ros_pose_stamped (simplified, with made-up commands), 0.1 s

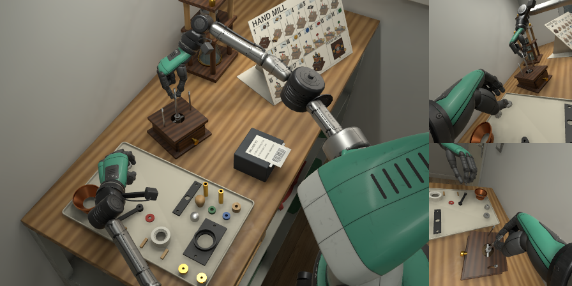R 621 -431 1035, -9 22 -97, 85 53 4, 0, tips 15 35 124, 16 53 126, 6 45 63, -10 43 56, -22 42 50. L 651 -156 1020, 1 -55 -83, -41 76 -51, 16, tips 15 -32 124, 21 -62 125, 4 -62 125, -13 -63 122, -28 -65 109. Base. Camera 256 473 2004, 16 -61 -78, -97 -25 -1
right_pose: {position: {x: 0.6205, y: -0.4314, z: 1.0348}, orientation: {x: -0.478, y: -0.870, z: -0.074, w: 0.095}}
right_gripper: {position: 0.0000}
right_thumb: {thumb_x: 0.0151, thumb_y: 0.0355, thumb_z: 0.1239}
right_index: {index_x: 0.0164, index_y: 0.0530, index_z: 0.1256}
right_middle: {middle_x: 0.0063, middle_y: 0.0448, middle_z: 0.0626}
right_ring: {ring_x: -0.0101, ring_y: 0.0434, ring_z: 0.0557}
right_little: {little_x: -0.0220, little_y: 0.0419, little_z: 0.0504}
left_pose: {position: {x: 0.6506, y: -0.1559, z: 1.0201}, orientation: {x: 0.200, y: -0.936, z: 0.283, w: 0.057}}
left_gripper: {position: 0.0156}
left_thumb: {thumb_x: 0.0153, thumb_y: -0.0316, thumb_z: 0.1243}
left_index: {index_x: 0.0210, index_y: -0.0623, index_z: 0.1250}
left_middle: {middle_x: 0.0038, middle_y: -0.0621, middle_z: 0.1253}
left_ring: {ring_x: -0.0126, ring_y: -0.0626, ring_z: 0.1216}
left_little: {little_x: -0.0278, little_y: -0.0650, little_z: 0.1092}
base: {forward: 0.0000, left: 0.0000, turn_left: 0.000}

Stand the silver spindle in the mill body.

right_pose: {position: {x: 0.6209, y: -0.4315, z: 1.0292}, orientation: {x: -0.478, y: -0.870, z: -0.075, w: 0.095}}
right_thumb: {thumb_x: 0.0159, thumb_y: 0.0450, thumb_z: 0.1210}
right_index: {index_x: 0.0183, index_y: 0.0433, index_z: 0.1216}
right_middle: {middle_x: 0.0063, middle_y: 0.0448, middle_z: 0.0625}
right_ring: {ring_x: -0.0103, ring_y: 0.0436, ring_z: 0.0556}
right_little: {little_x: -0.0216, little_y: 0.0419, little_z: 0.0503}
left_pose: {position: {x: 0.6504, y: -0.1558, z: 1.0203}, orientation: {x: 0.200, y: -0.936, z: 0.283, w: 0.057}}
left_gripper: {position: 0.0157}
left_thumb: {thumb_x: 0.0154, thumb_y: -0.0314, thumb_z: 0.1243}
left_index: {index_x: 0.0210, index_y: -0.0624, index_z: 0.1248}
left_middle: {middle_x: 0.0039, middle_y: -0.0626, middle_z: 0.1250}
left_ring: {ring_x: -0.0126, ring_y: -0.0631, ring_z: 0.1217}
left_little: {little_x: -0.0278, little_y: -0.0642, little_z: 0.1092}
base: {forward: -0.0001, left: -0.0001, turn_left: 0.000}
